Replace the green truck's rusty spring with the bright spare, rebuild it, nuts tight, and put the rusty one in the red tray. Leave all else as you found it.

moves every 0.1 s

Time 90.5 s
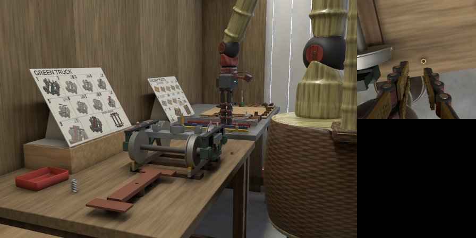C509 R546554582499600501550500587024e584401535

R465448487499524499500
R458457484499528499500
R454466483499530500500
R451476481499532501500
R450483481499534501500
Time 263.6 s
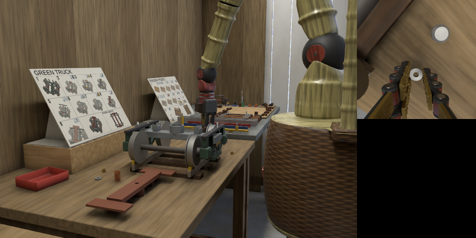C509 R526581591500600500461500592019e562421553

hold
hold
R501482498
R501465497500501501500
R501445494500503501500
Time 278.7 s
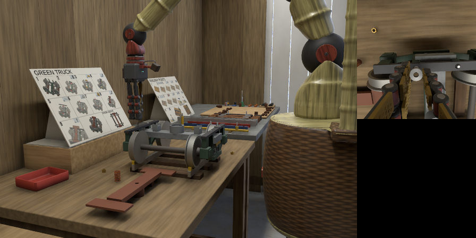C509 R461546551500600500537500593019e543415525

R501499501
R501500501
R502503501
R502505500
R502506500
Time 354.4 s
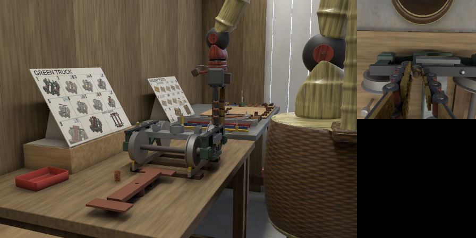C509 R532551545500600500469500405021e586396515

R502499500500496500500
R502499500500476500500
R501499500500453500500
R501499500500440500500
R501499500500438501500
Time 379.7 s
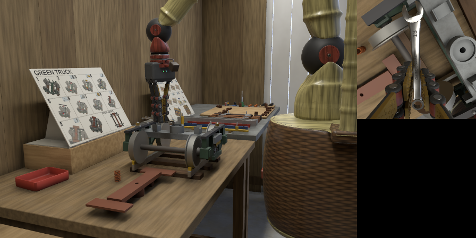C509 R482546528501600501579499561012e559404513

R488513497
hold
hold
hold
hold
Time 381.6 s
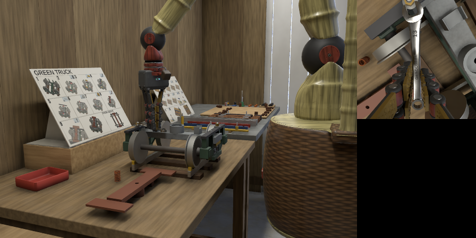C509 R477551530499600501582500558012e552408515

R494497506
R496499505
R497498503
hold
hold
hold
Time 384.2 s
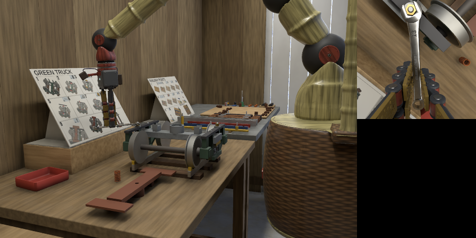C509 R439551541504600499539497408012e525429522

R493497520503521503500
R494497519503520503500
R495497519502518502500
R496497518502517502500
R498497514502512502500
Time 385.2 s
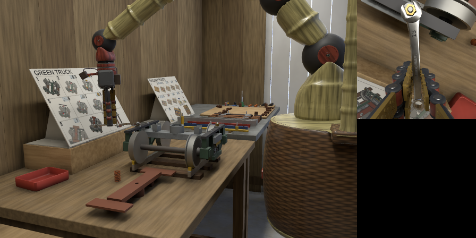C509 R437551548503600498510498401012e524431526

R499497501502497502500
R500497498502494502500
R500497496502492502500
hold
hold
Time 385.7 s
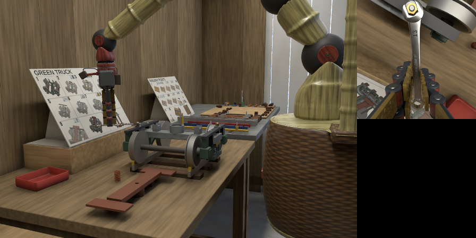C509 R436551546502600501518500402012e525430524

R500497501500498501500
hold
R501497502
R501491502
R502480503
R504473512500496500500
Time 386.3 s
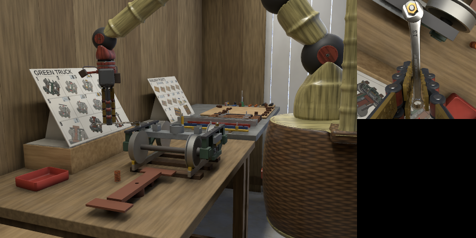C509 R436549546501600500518500402012e526429524

R509476526500494500500
R515487542500492500500
R518498555500489500500
R520508561500488500500
R520513563500487500500
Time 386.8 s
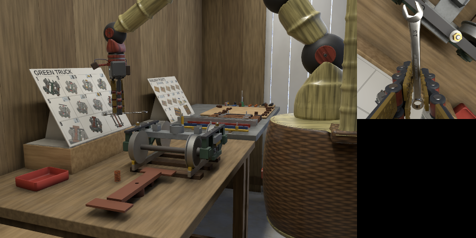C509 R443544568501600500534500406012e531427534

R520515562501487500500
R520517561501487500500
R520519560501488500500
R520520560501488500500
R520522560501488500500
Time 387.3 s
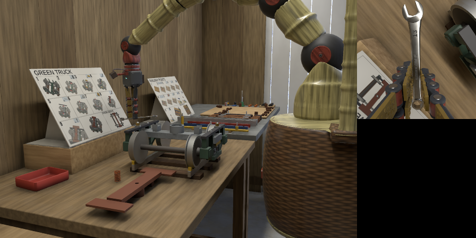C509 R452554599501600500554500416012e532435550

R519524560501488500500
R519525559501488500500
R519526558501488500500
R518527556501488500500
R518530555501488500500
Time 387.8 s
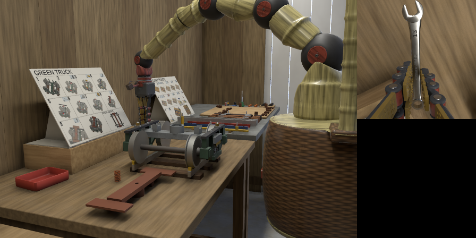C509 R462568629501600500571499429012e533450568

R516532551501489501500
R514533545502491501500
R511531531502493500500
R506527516
R502521503
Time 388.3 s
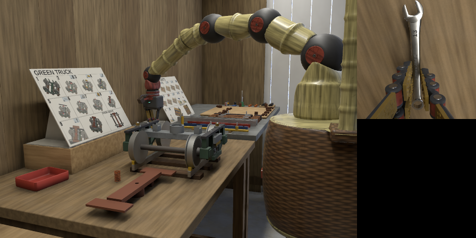C509 R468585649501600501580500440012e534469580

R500515498
R500508498
hold
R501501499500500500500
hold
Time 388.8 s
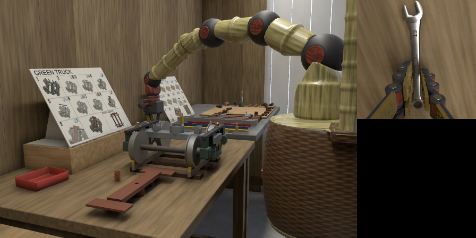C509 R468589649500600501580500440012e534472581

R501500498
hold
R501501498
R501502498
hold
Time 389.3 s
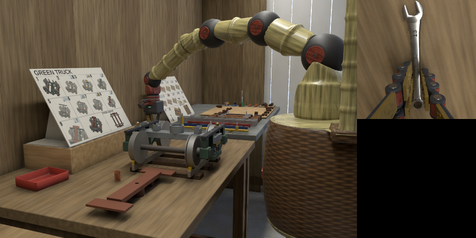C509 R468589649500600500580500440012e534473581

hold
R501501498
R501500498501500499516
hold
hold
hold
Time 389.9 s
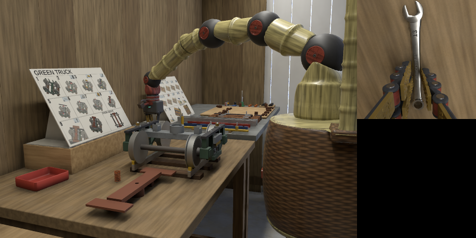C509 R468589649501600501580500440020e534473581

hold
hold
hold
hold
R501485497500500500532
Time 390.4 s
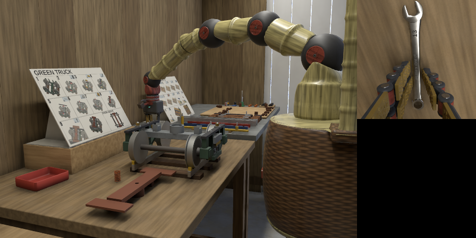C509 R468589649501600501580500440026e534472580

R501469494
R501451481
R502446464500499500500
R501446450500498500500
R501452443500497500500
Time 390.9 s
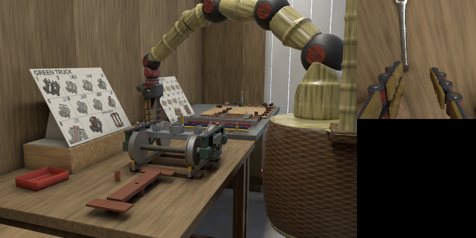C509 R468566634500600502581501442048e537450571

R501459438499497499500
R501464436499497499500
R501467434499498499500
R501470432499498499500
R501472430498497499500
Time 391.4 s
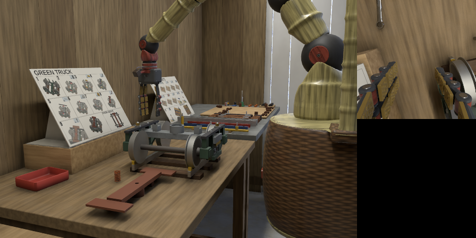C509 R468550602500600503584501446060e542427551

R501476429498497500500
R501479428498497500500
R501482428499497499500
R501485427499497499500
R501489427499497500500
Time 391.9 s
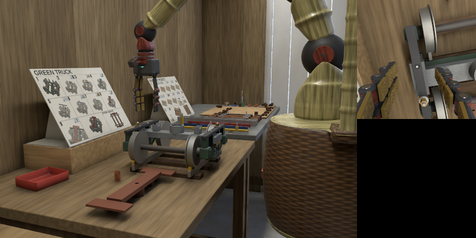C509 R468541567500600502587501450060e548413532

R501492427498497500500
R501496427498497500500
R501500428498497499500
R501505428498497499500
R501510428498497500500
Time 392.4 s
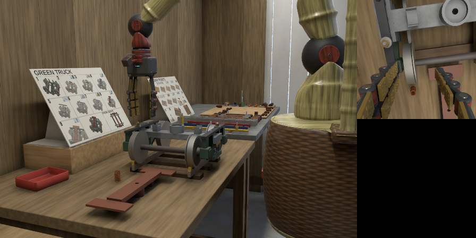C509 R468541530500600501589500455060e551408516

R501515429499497500500
R502521431499497500500
R501526433499497500500
R502533436498497500500
R502539440
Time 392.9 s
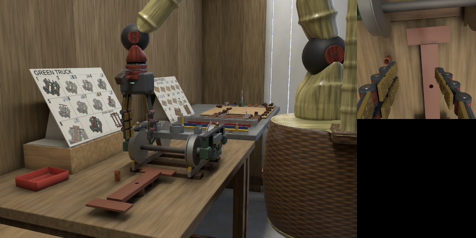C509 R468555497501600501592500460060e546412501

R501544446498498501500
R501547452499498501500
R502542463499498501500
R502533474
R502518486
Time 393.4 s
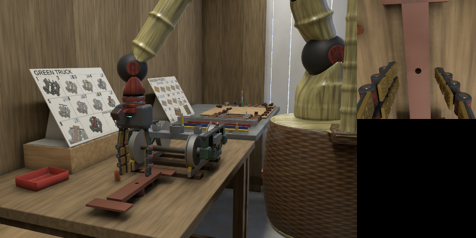C509 R468575477500600501593500462060e535424490

R501506495
hold
hold
R501508500
R501517500499499500500
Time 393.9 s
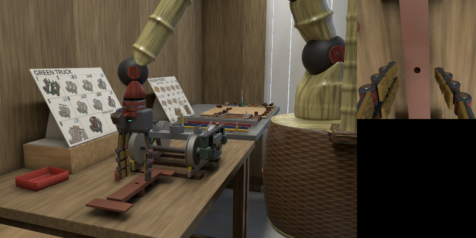C509 R469578477500600500593500462060e534425489

R501520501
R500515501
R502508501
hold
hold
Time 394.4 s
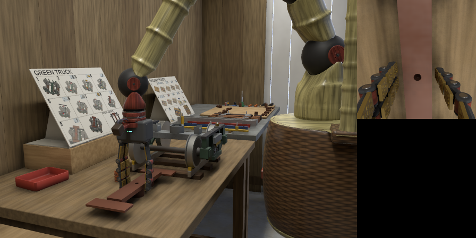C509 R468584477500600499593500463060e531430489

R501498500500500501474
hold
hold
hold
R502498501
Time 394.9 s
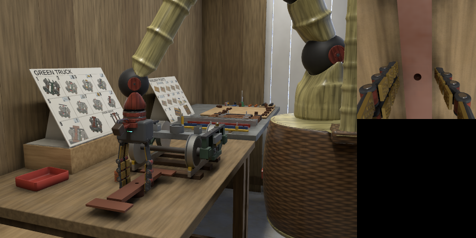C509 R468584477499600500593500463056e531430489

hold
hold
hold
hold
hold
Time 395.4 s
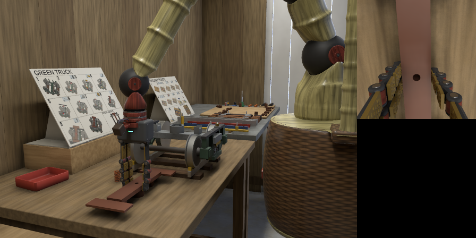C509 R469584477499600500593500463043e531430489

hold
hold
R501497500
R501492500
R501485501
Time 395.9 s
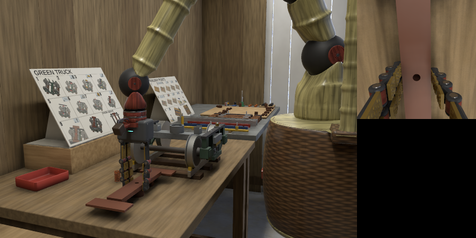C509 R468583477499600500593500463043e531430489

R500479501
R501478501
R501483500
R501490500
hold
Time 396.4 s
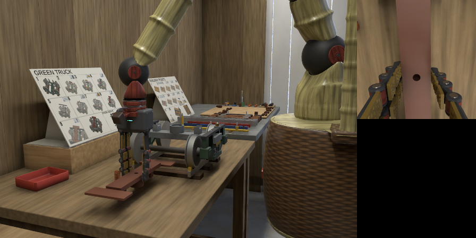C509 R468577477499600500593501463043e534425490

hold
hold
hold
R502495501
hold
hold
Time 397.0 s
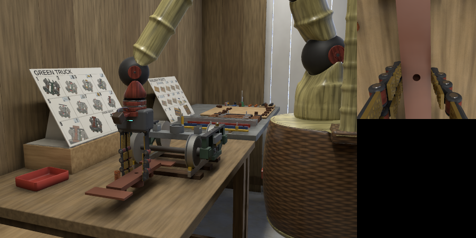C509 R469577477499600500593501463043e535425490

hold
R501482501
R502465502
R503449505500497500500
R506445511500493500500
R507446517500489500500
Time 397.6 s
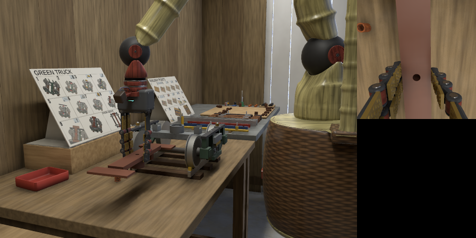C509 R469561479499600500594501467043e543416492

R509451523500487499500
R511457528500484499500
R513462531500481499500
R514468534500479500500
R515473536501478500500
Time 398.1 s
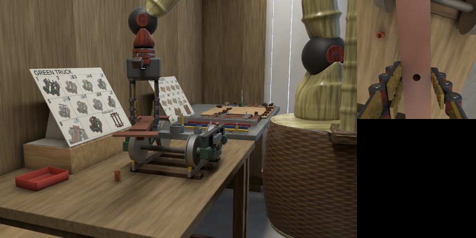C509 R475541492499600499600501497043e557405500

R515478537501477500500
R515481538501477500500
R516486539500477500500
R516489539500477500500
R516492539501476500500
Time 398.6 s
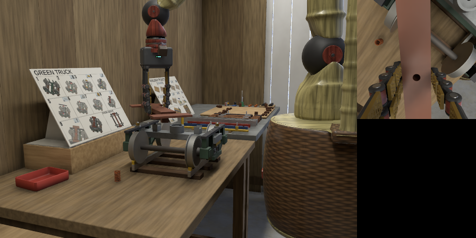C509 R482534511499600498593501537043e566400506

R516495539501476500500
R516498539501476500500
R516501539501477499500
R516504538501477500500
R516508538501477500500
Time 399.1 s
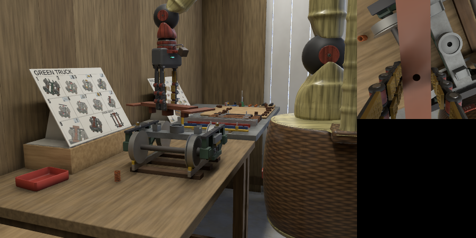C509 R490535531500600499569501573043e570399512

R516511537501477500500
R515514536501478500500
R512515530500482500500
R510514523500486500500
R506508512
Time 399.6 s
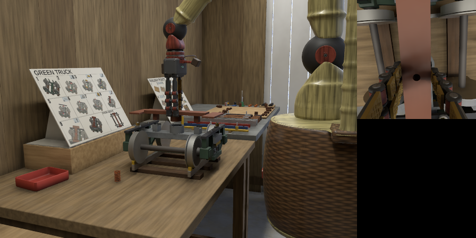C509 R496543547500600498539502592043e568402519

R503501504501498500500
R502497500501500500500
hold
hold
hold
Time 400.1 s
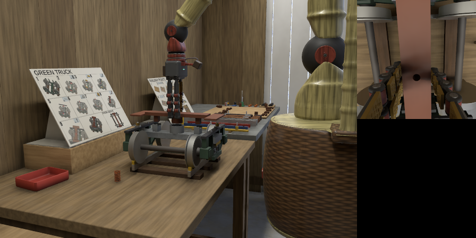C509 R497544548500600499537501593043e568402520

hold
R500499500
R500502500
R501505500
R502506501
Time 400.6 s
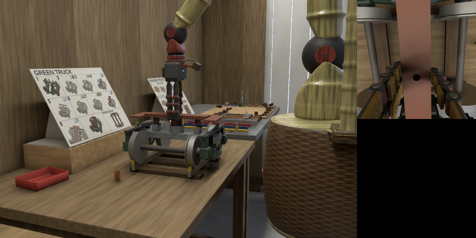C509 R496546548500600499537501593043e566403520

R502505500
R502502500
hold
hold
R501500501499500500517
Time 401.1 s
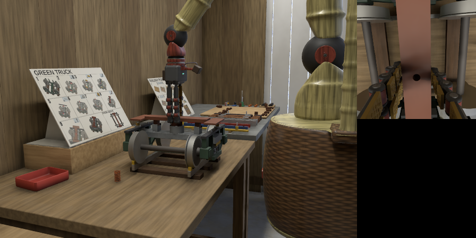C509 R496548548500600499537501593043e565404521

hold
hold
hold
R501499500500500500500
R502498500
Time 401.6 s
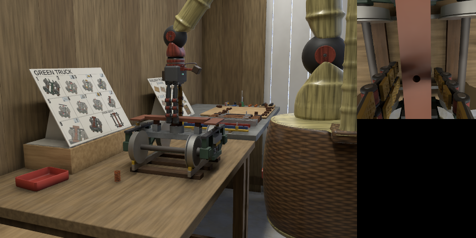C509 R496548548500600499537501593060e565404521

hold
hold
hold
hold
R501486500
R502474501500500500476
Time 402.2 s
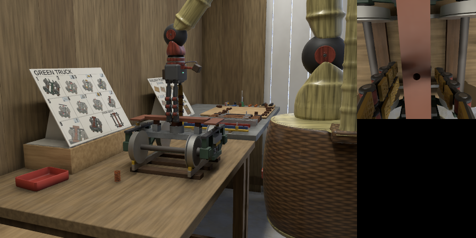C509 R496545548500600499537501593060e566403521

R503470506
R506478513
R508488530
R512498545
R515509557
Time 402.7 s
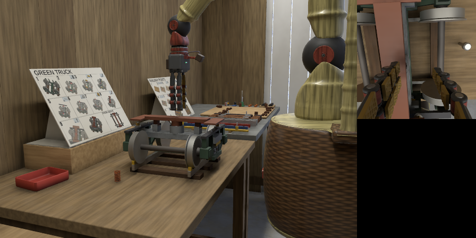C509 R500539561500600498537502593049e570401523

R517517560501500500500
R518527559
R516534554
R513542546
R510547536
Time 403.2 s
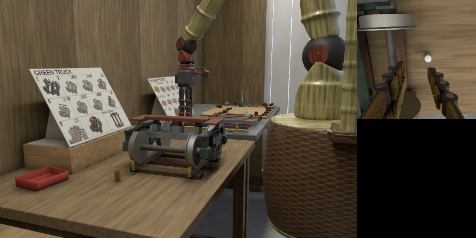C509 R507555588500600498537502593036e564409540

R507543522
R504534510
R502518502
R501506499
hold
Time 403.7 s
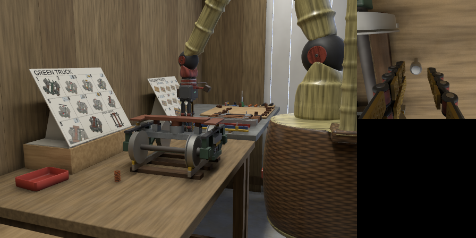C509 R509568593500600499537501593036e559417548

hold
hold
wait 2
R500499498
hold
hold
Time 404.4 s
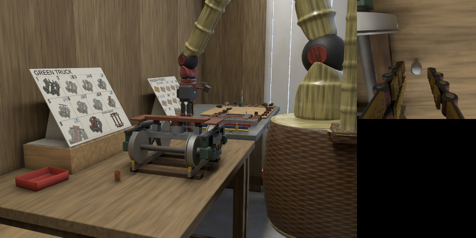C509 R508568592500600499537501593036e559418548

hold
R501507499
R501514499
R501518499
R500513500
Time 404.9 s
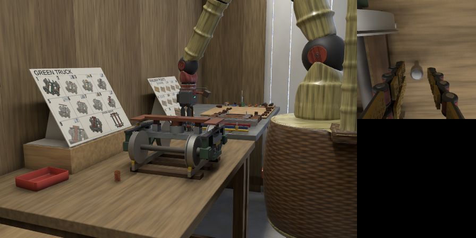C509 R508574592500600499537501593036e557420550

R501507499
hold
hold
R501498499501500500478
hold
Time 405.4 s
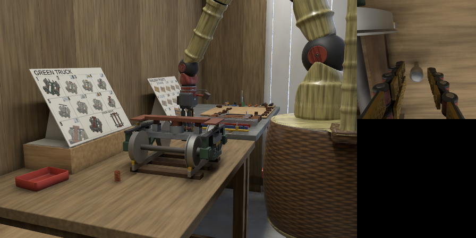C509 R508575592500600500537500593036e556422550

hold
hold
hold
hold
hold
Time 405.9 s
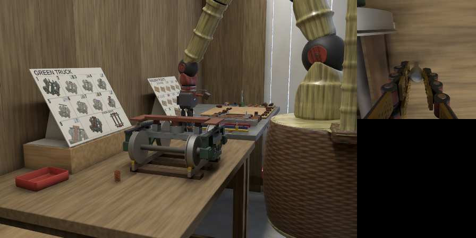C509 R508575592500600500537500593020e556422550

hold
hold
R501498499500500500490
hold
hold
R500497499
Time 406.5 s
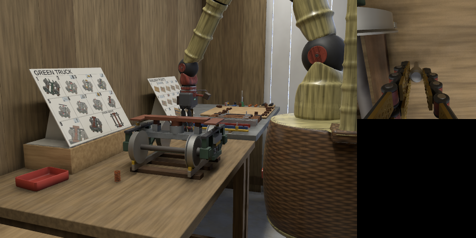C509 R508575592500600500537500593019e556422550

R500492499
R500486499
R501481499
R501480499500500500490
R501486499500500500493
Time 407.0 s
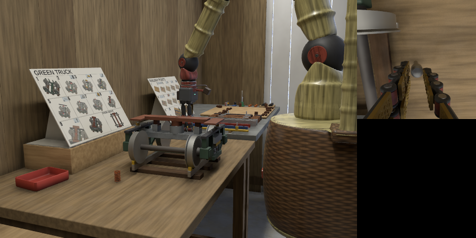C509 R508569592500600500537500593021e559418548

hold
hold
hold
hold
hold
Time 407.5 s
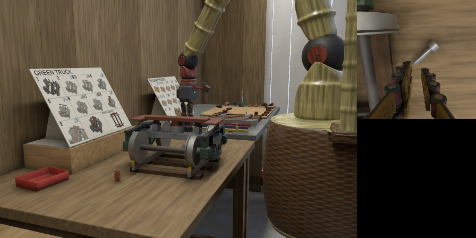C509 R508568592500600500537500593014e559417547

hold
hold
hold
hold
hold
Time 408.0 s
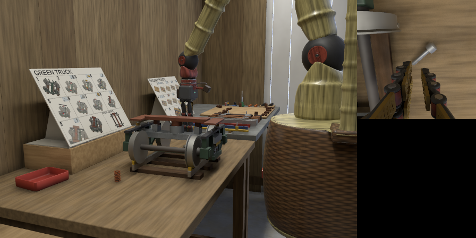C509 R508568592500600500537500593014e559417547

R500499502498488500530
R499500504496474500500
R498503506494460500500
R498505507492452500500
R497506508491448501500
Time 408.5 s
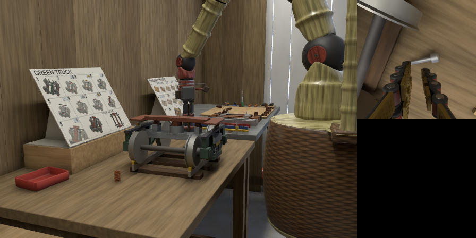C509 R507570595503600491480509598019e557421552

R497507508491447503500
R498508507490447505500
R499508507490447506500
R498508508489447508500
R498508508489447509500
